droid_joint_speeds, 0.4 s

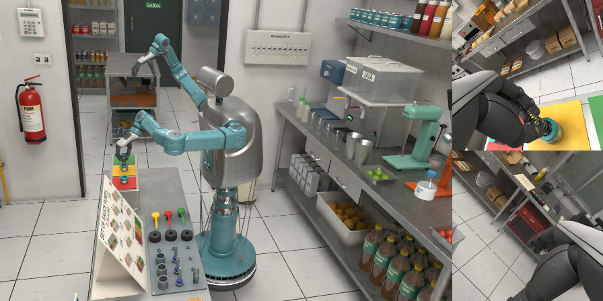R joints 148 70 -81 95 -84 110 -154, 403 -409 487, 0 0 -100, 100 0 0, 96, tips 15 -12 123, 21 106 124, 4 106 125. L joints 100 10 -86 87 52 -97 98, 577 20 184, 3 -5 -100, -92 -40 -1, 12, tips 15 -32 125, 25 -59 126, 7 -60 125. Torso joints 265. Base. Camera 731 1739 1039, -34 -84 -42, -94 34 8

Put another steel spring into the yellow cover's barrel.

[0.00, 0.00, 0.00, 0.00, 0.00, 0.00, 0.00, 0.00, 0.000, 0.000, 0.000, 0.000, 0.000, 0.000, 0.000, 0.000, 0.000, -0.09, 0.00, -0.05, 0.00, -0.08, 0.05, 0.04, 1.00, 0.000, 0.000, 0.000, 0.000, 0.000, 0.000, 0.000, 0.000, 0.000, 0.000, 0.000, 0.000, 0.000]
